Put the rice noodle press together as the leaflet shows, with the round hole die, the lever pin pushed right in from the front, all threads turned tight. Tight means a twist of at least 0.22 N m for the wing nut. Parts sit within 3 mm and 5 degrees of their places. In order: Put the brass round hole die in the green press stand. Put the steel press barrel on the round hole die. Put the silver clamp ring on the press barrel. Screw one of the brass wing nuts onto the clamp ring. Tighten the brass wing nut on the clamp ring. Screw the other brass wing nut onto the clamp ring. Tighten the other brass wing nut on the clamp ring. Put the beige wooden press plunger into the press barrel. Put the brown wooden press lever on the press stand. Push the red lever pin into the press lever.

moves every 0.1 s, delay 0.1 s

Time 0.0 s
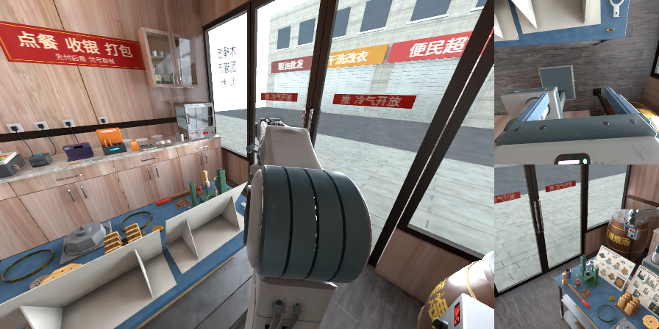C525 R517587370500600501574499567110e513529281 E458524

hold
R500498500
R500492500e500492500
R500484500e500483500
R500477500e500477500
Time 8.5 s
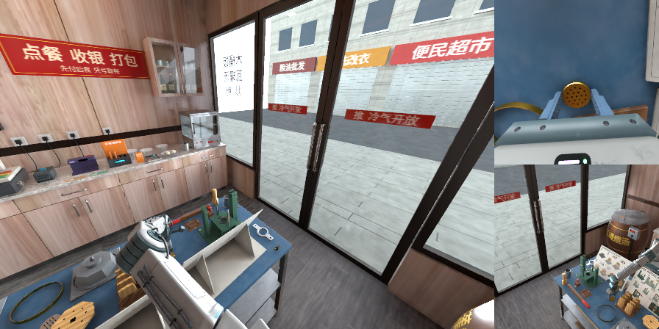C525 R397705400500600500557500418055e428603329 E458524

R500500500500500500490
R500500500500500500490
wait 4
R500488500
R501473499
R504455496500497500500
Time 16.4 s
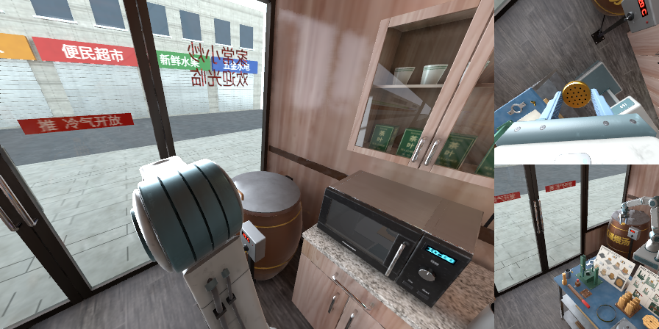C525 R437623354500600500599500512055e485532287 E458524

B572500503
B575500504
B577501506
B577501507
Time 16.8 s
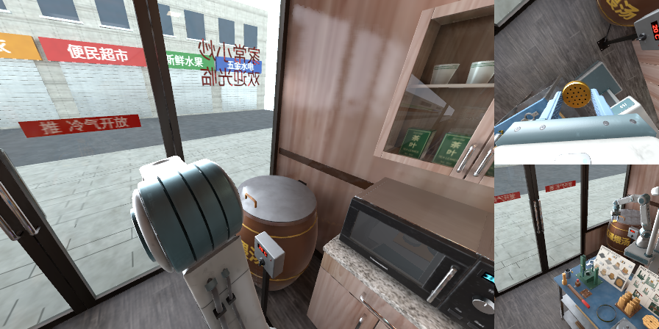C525 R437623354500600500599500512055e485532287 E458524

B577501506
B577500504
B576500505
B573500505
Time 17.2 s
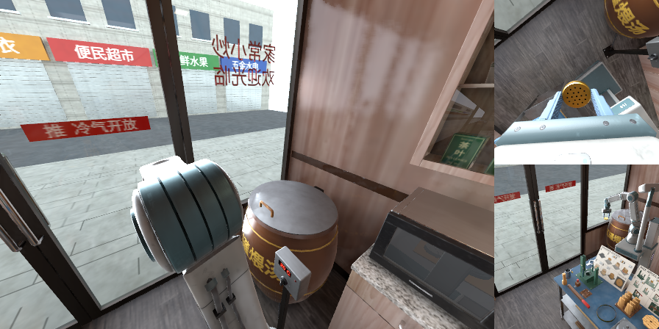C525 R437623354500600500599500512055e485532287 E458524

B570501506
B566501506
B562500505
B557500502
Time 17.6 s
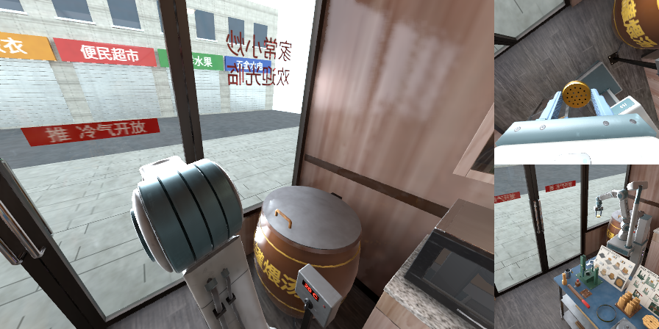C525 R437623354500600500599500512055e485532287 E458524

B552500503
B546500504
B539500503
B532500503
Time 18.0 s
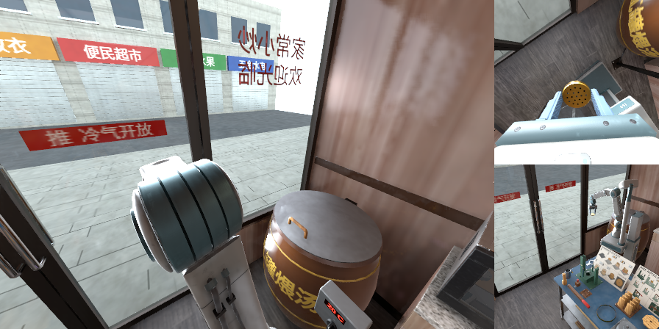C525 R437623354500600499599500512055e485532287 E458524

B524500503
B517500502
B509500501
B504500503
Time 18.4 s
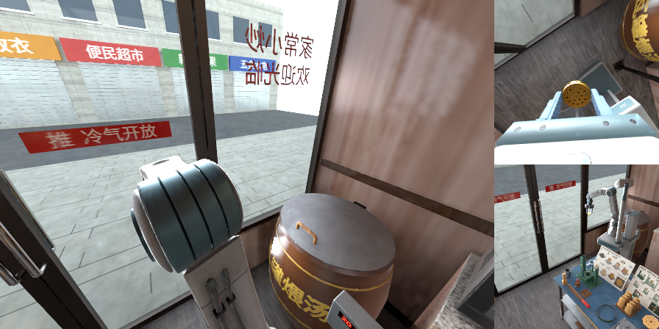C525 R437623354500600499599500512055e485532287 E458524

B505500508
B512500517
B520501526
R498500500 B527501533
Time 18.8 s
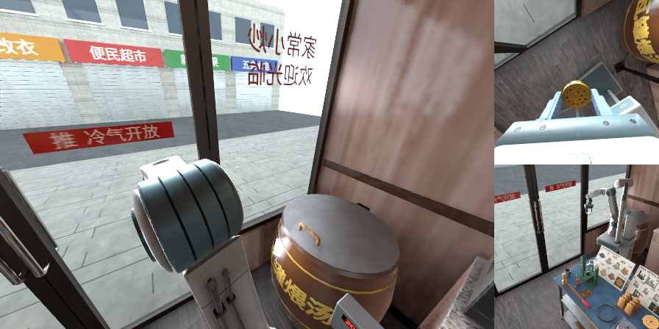C525 R437623354500600500599500512055e484532288 E458524

B533501539
B539502544
B545502553
B551503560
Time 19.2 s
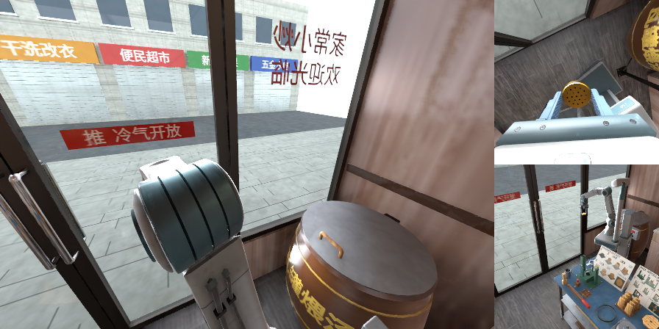C525 R437623354500600500599500512055e484532287 E458524

B555503565
B560504572
B563504576
B567505581
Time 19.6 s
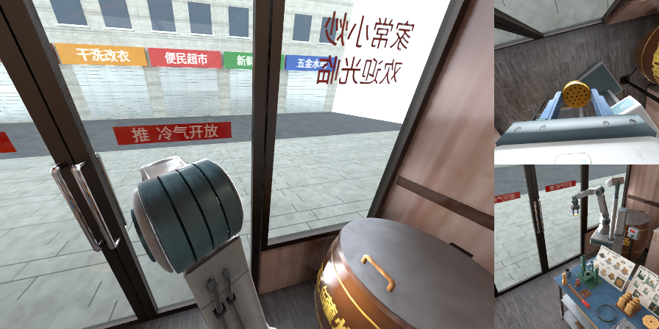C525 R437623354500600500599500512055e484532287 E458524

R499500499 B570506583
R499499499500499500500 B572506586
B573506587
B574506587
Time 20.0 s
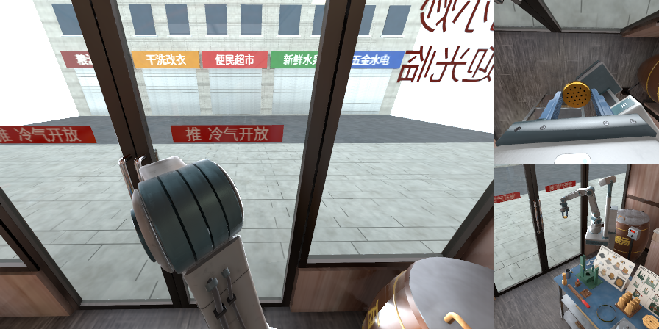C525 R437623354500600499599500512055e485532287 E458524

B574507589
B573507588
B572506586
B571506582
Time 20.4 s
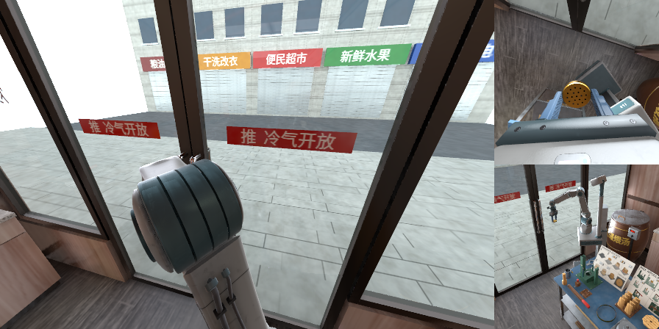C525 R437623354500600499599500513055e485532287 E458524

B568506580
B565506578
B561505571
B557504566
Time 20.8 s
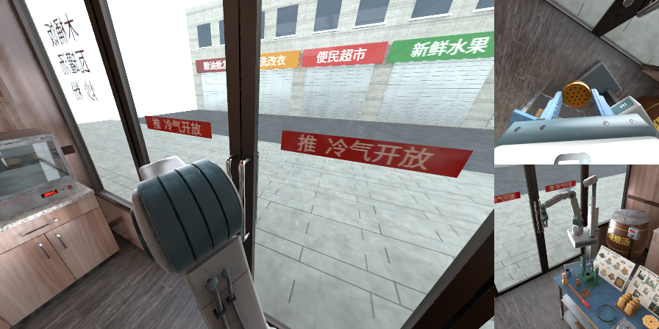C525 R437623354500600499599500513055e485532287 E458524

B552504560
B547503555
R501499500 B542503547
B536502539
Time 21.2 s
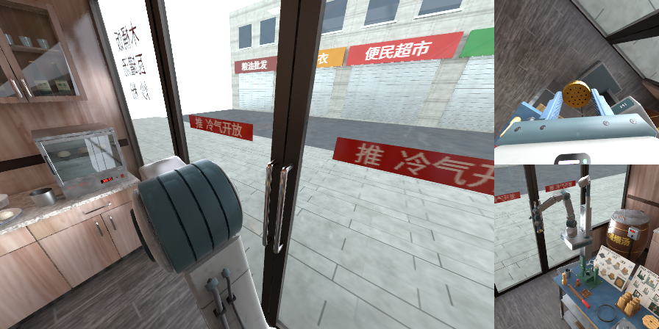C525 R437623354500600499599500513055e485532287 E458524

B529502531
B522501522
B515501514
R502499500500501500500 B509501507
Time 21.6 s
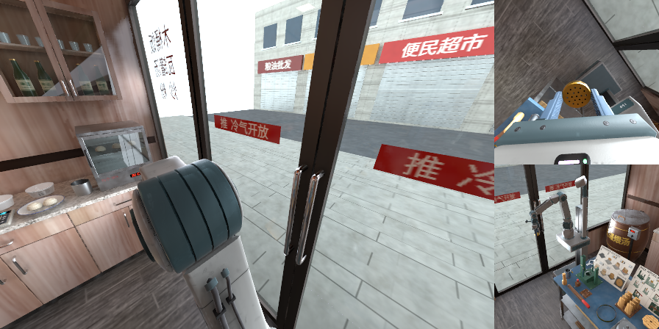C525 R437623354500600499599500513055e485532287 E458524

hold
hold
hold
hold
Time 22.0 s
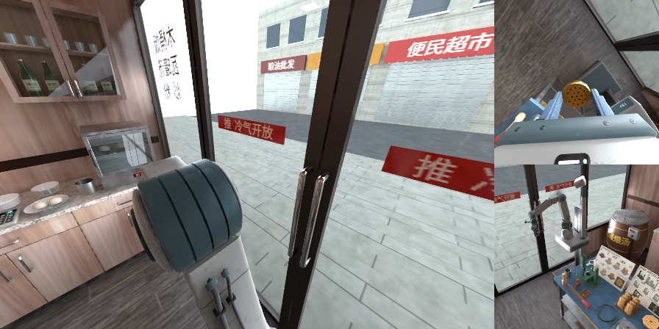C525 R437623354500600499599500512055e485532287 E458524

hold
B500500500 E505502
E521507
E547516
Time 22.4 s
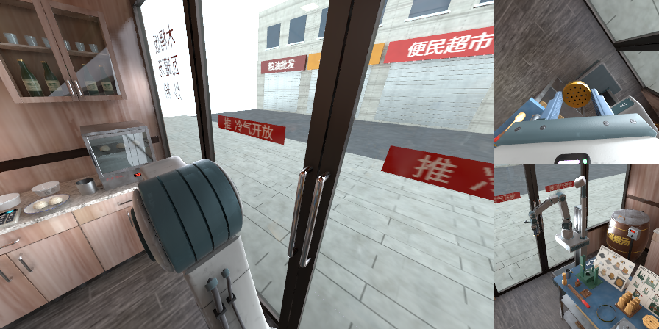C525 R437623354500600499599500512055e485532287 E458525

E578527
E608538
E635547
E655554
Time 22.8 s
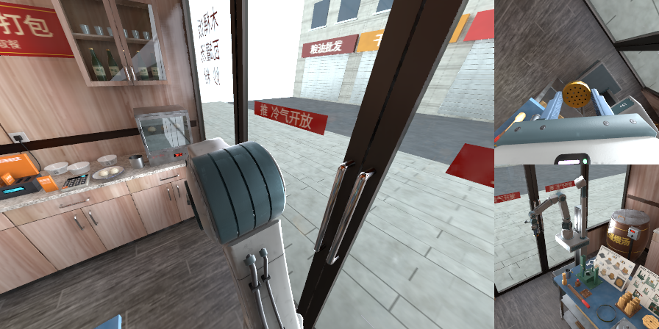C530 R472621367500600499599500486055e501530290 E473530

E668559
E673561
E670560
E659556
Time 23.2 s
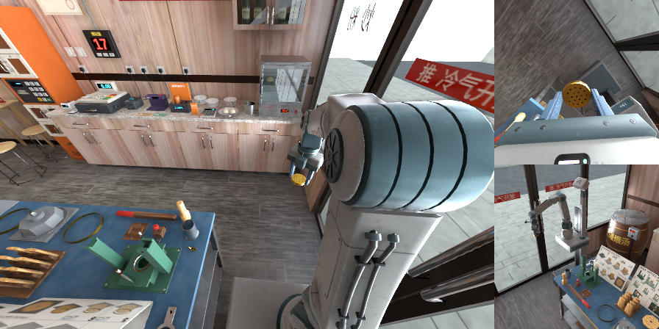C543 R564616356500600499569500428055e539525278 E510543

E640549
E615540
E584529
E550517
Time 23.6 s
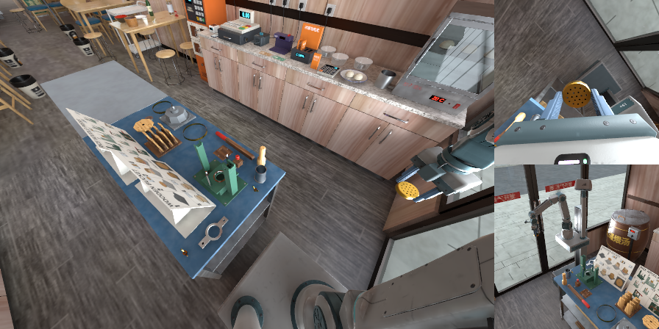C556 R626611299499600500515500401055e560520249 E546555

hold
hold
hold
hold
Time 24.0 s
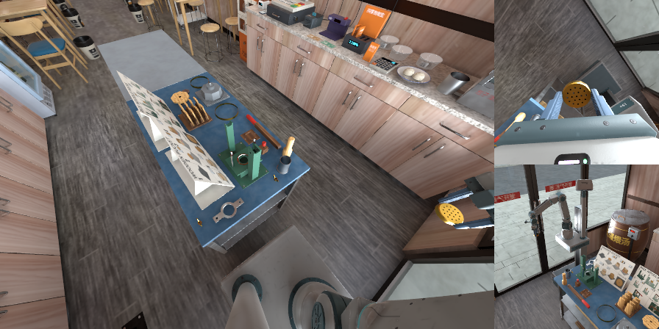C559 R635610277499600500497500400055e562519240 E556559

hold
hold
R489500507500497500500
R476501515500493500500
R460502524500488500500
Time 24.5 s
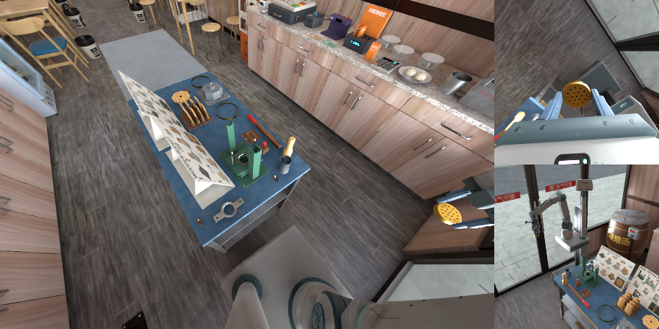C559 R633611278499600500500500400055e562519239 E556559

R452503529500485500500
R447504533500484500500
R446504535500484500500
R445504535500483500500
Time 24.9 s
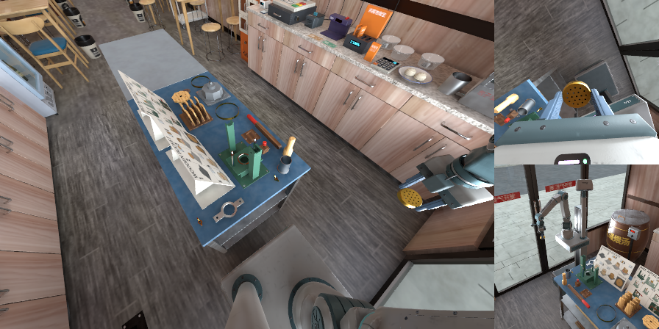C559 R614612291500600500520500402055e557518234 E556559

R445503535500483500500
R444503534500483501500
R445504535500483501500
R445504535501483501500
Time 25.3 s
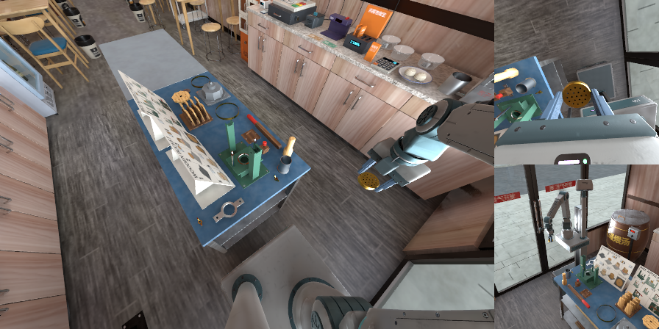C559 R591614306500600499543499410055e554518235 E556559

R445504535501484500500
R445504535500484500500
R445504535500483500500
R445504535500483501500e484507526
